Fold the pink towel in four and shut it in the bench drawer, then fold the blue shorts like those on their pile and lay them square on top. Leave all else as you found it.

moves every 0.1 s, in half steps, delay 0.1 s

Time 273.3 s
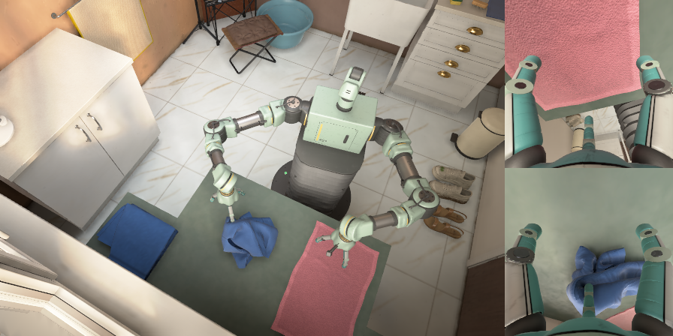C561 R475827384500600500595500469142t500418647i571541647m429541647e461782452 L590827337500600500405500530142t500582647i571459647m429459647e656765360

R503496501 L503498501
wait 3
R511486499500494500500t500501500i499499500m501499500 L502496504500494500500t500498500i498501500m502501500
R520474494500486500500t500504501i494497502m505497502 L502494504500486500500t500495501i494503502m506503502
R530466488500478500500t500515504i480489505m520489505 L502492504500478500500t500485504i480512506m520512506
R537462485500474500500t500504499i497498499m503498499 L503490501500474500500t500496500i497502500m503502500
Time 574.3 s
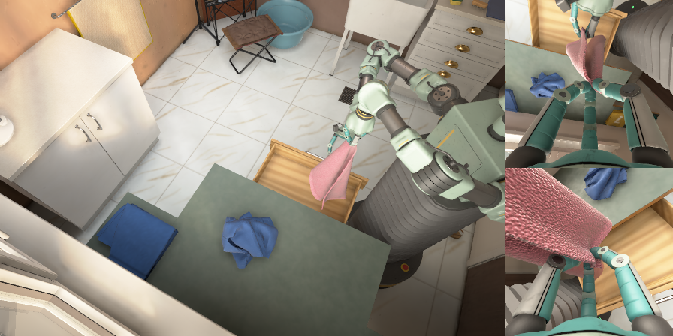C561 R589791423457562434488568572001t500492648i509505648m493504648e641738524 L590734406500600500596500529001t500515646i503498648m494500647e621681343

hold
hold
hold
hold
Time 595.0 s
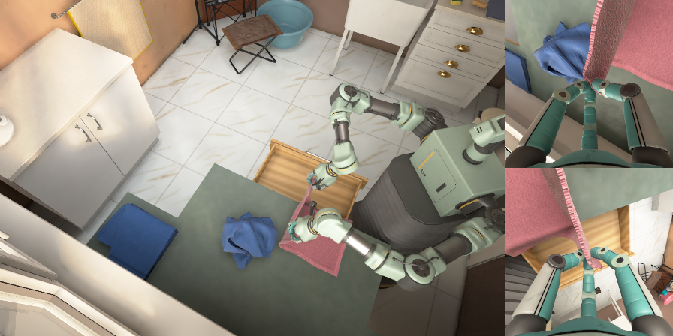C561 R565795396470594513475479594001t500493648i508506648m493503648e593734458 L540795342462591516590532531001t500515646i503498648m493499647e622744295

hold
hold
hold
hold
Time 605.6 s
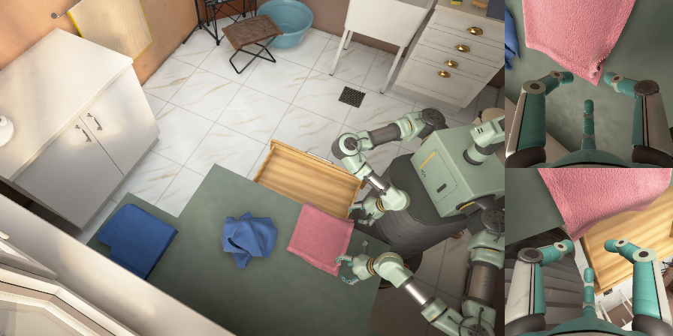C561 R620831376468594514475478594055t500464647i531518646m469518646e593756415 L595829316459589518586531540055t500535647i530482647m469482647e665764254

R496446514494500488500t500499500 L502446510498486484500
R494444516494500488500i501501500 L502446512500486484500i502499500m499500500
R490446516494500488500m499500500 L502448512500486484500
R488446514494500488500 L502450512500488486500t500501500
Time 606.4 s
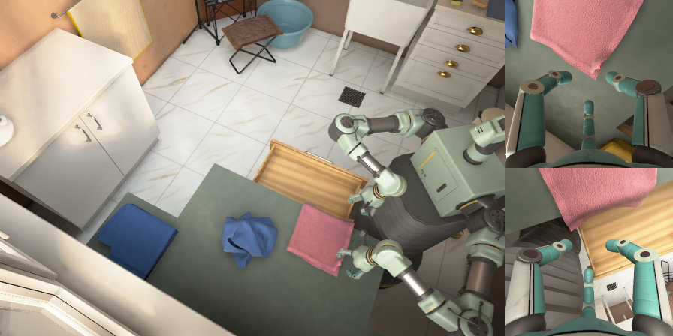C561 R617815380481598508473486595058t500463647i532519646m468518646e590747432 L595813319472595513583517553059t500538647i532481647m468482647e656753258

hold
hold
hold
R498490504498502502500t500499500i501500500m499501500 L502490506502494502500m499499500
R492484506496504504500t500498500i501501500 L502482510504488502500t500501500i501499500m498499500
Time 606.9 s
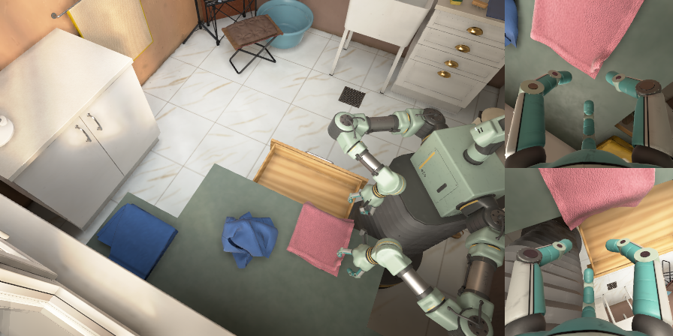C561 R617814380482598508473487595058t500463647i532519646m468518646e590747433 L595813319473595513583516553059t500538647i532481647m468482647e656752258

R488474508494506506500 L502474516506480504500
R486470508494508506500t500498500i501501500m499501500 L502470518508476504500t500502500i502499500
R486466510492508506500 L502466520508474504500m499499500
R484464510492510506500i502501500m498501500 L502464520510472504500m499499500
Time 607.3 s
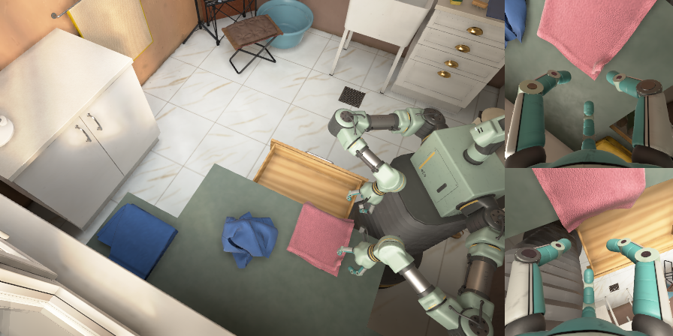C561 R614810381479598506477489597062t500461647i533520646m467519646e590744436 L595809321470594513575516564063t500539647i534480647m466481647e656752258

R482462510492510508500t500499500 L500462522510470504500m499499500
R482460510492510508500t500498500i502501500m498501500 L502460524512468504500t500502500i502499500m498499500
R480456512492512510500 L502458524512466504500
R480454512490512510500t500498500i502501500m498501500 L502454524512464506500t500502500i502499500m498499500
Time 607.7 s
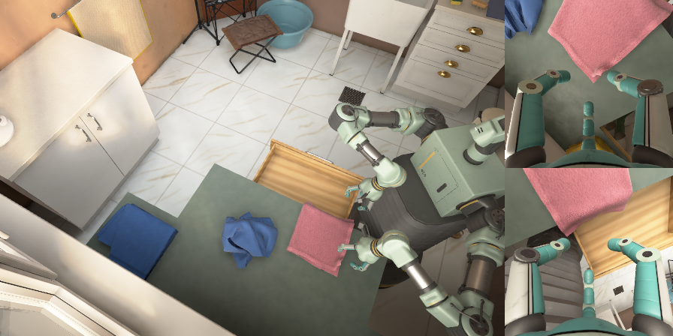C561 R611804382475597503483493598066t500459647i535520646m465520646e590740440 L595803325465593513563513577066t500541647i535480647m465480647e655750259

R478452512490512510500 L502454526512464506500
R478452512490512510500t500498500i502501500m498501500 L501452528514462506500t500502500i502499500m498499500
R476450514490514510500 L501452528514462506500
R476450514490514510500t500498500i502501500m498501500 L501448528516460506500t500503500i502499500m498499500
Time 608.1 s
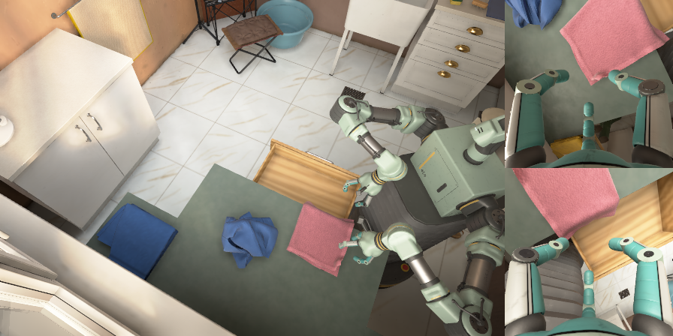C561 R607797383471596500489497599069t500457647i537521646m463521646e591736444 L595797328460591512548509587069t500542647i537479647m463479647e653748260

R476448514488514510500 L503448528514460506500
R476448512488514510500t500498500i502501500m498501500 L503448530516458506500t500502500i502499500m498499500
R476448514488514510500t500498500 L503448532514458506500
R474448514490514512500t500497500i502501500m498501500 L501448532516458506500t500502500i502499500m498499500
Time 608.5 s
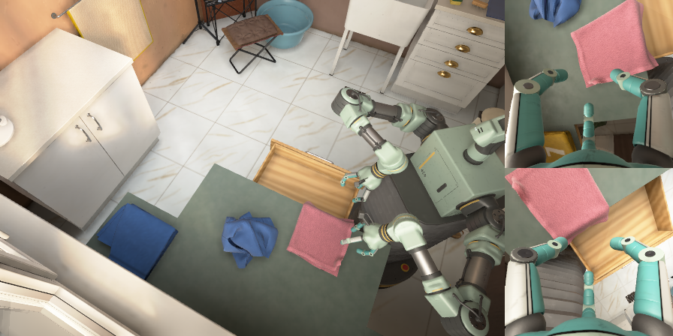C561 R603789385466594496497503600073t500456647i538522646m462522646e592731449 L594789332455589510526503596073t500545647i538478647m462478647e650745263

R474448514490514512500t500498500m498501500 L501448530514458506500i502499500m498499500
R474446512490514512500t500498500i503501500m498501500 L501448530514458506500t500502500i502499500m498498500
R476446512488514510500i502501500m498501500 L501448530514458506500i502499500m498499500
R476448512488514510500t500498500i502501500m498501500 L501450530514460506500t500502500i502499500m498499500
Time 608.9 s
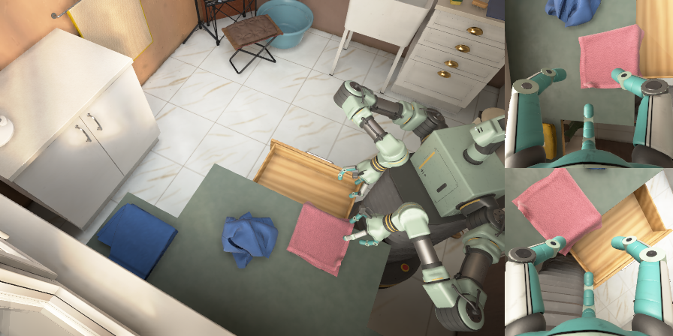C561 R598781386460591494504509600077t500453647i540523646m460523646e594727454 L594781337450586505503496600077t500547647i540477647m460477647e645741267

R476450512490514510500 L501450530516460508500
R476450512490514510500t500498500i502501500m498501500 L501450528514460508500t500502500i502499500m498499500
R476452510490512510500 L501452528514462506500
R478452510490512510500t500498500i502501500m498501500 L502452526514462506500t500502500i502499500m498499500
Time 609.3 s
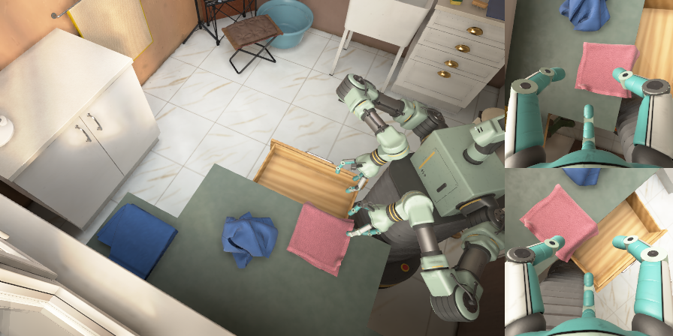C561 R593772388454588491512516598081t500451647i542524646m458524646e597722459 L594772341445584500478486597082t500549647i542476647m458476647e640733274

R480454510490512510500e510490518 L502454526514464506500
R480456510490512510500t500498500i502501500m498501500 L502456524512466506500t500502500i502499500m498499500
R482458510492512510500 L502460522512468504500
R482460510492510508500t500498500m498501500 L502462522510470504500t500502500i502499500
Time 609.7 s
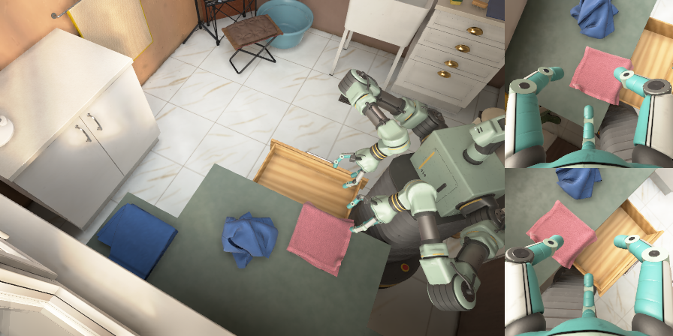C561 R589765390449585490517522596085t500449647i544525646m456525646e599719462 L594765345443582495461479589085t500551647i544475647m456475647e637728280

R484462508492510508500t500499500i501501500 L502464520510470504500m499499500
R486466508492508506500t500499500i501501500 L502466518510472504500m499499500
R488468506494508506500 L502468518508476504500
R490474506496506506500 L502472516508480504500
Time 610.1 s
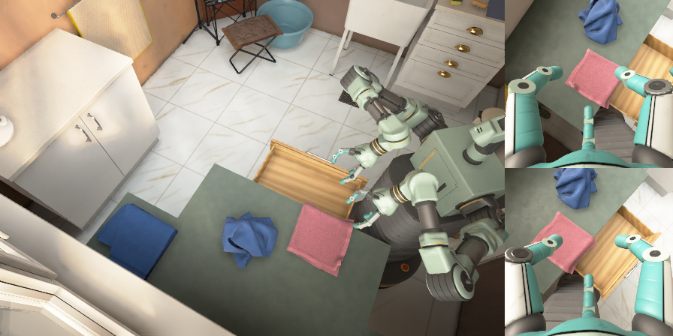C561 R587760391445583489521527594087t500448647i545526646m455526646e600718464 L594760348443582491449474582088t500552647i545474647m455474647e635724284

R494482504 L502480510504486502500
hold
R500494500498502502500
hold
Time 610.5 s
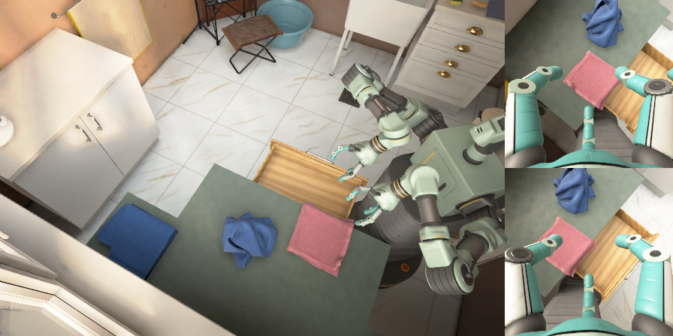C561 R585758391443582489522528593088t500448647i545526646m455526646e601716465 L594758349443581488443471577088t500552647i545474647m455474647e634721288

hold
R502498500500500500500
L504498502
B499499501
B493495506
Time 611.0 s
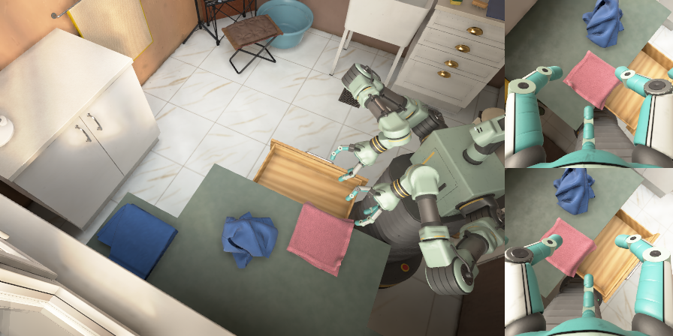C561 R585758391443581489523529593088t500448647i545526646m455526646e601716465 L594758349443581488443471577088t500552647i545474647m455474647e634721288

B482486516
B469475528
B460467536
B456464539
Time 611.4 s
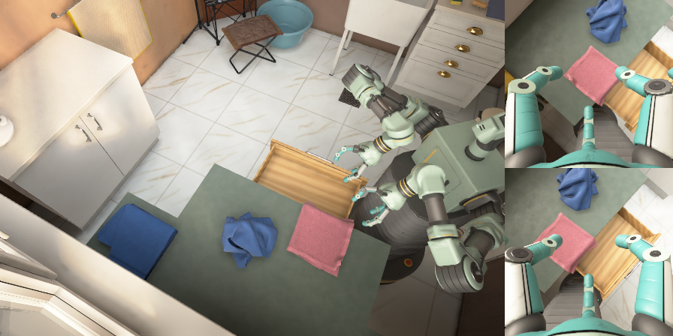C561 R591758392444582486518528594088t500448647i545526646m455526646e604716467 L602758350444582485439471573088t500552647i545474647m455474647e644720291

B457465538
B464470533
B474479524
B488490513
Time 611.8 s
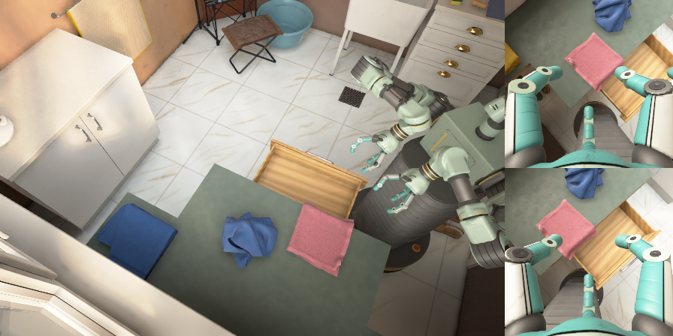C561 R607757401445581479508529595088t500448647i545526646m455526646e610716474 L622757361445581479432471567088t500552647i545474647m455474647e668721303

B495493509
R500498490 B495486515
B488473529
B483460542
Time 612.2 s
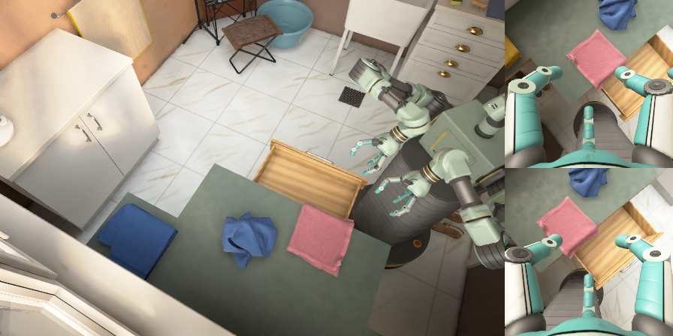C561 R607759397447582479504528596088t500448647i545526646m455526646e610716475 L623759358447582478429471564088t500552647i545474647m455474647e675721307

B478450552
B476443559
B475439563
B476439564
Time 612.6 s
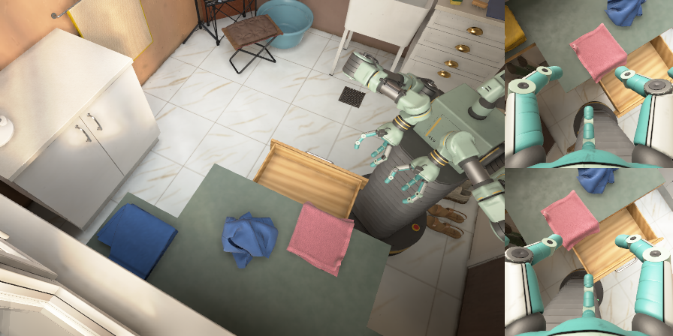C561 R613757408451581468487529595088t500448647i545526646m455526646e601716482 L637757372451581468419471551088t500552647i545474647m455474647e696720329

B477442561
B479448555
B482457546
B486468535
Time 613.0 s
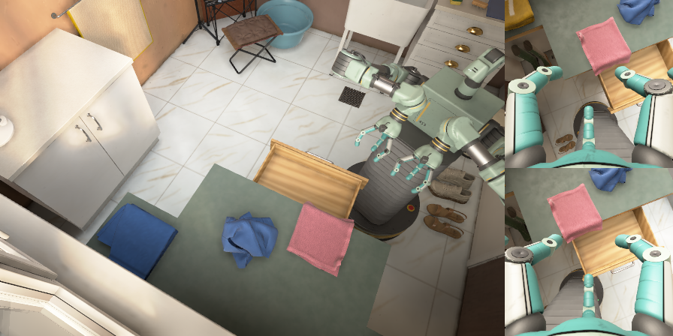C561 R615758414457581461472529592088t500448647i545526646m455526646e592716485 L644758382457581461412471537088t500552647i545474647m455474647e711721348

B491480521
B496490509
B500491506
B501482512
